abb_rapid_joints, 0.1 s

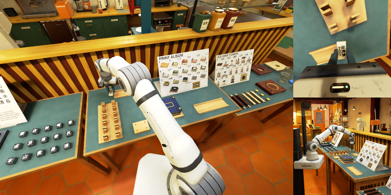R joints -47 54 61 0 64 37, 540 511 63, 0 1 -100, -17 99 1, 27. Torso joints 466. Base. Head 9 49. Camera 1 162 667, 65 10 -75, 16 -99 0
MoveAbsJ [-46.7,54.5,60.7,0.2,64.2,37.0], vmax, fine, tool0;
g_MoveTo 26.9;
Set_torso [466.5];
Set_base [0.0,0.0,0.0];
Set_head [9.0,49.0];

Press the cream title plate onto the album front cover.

MoveAbsJ [-43.5,46.4,75.2,0.0,58.6,45.2], vmax, fine, tool0;
g_MoveTo 0.2;
Set_head [8.9,49.0];
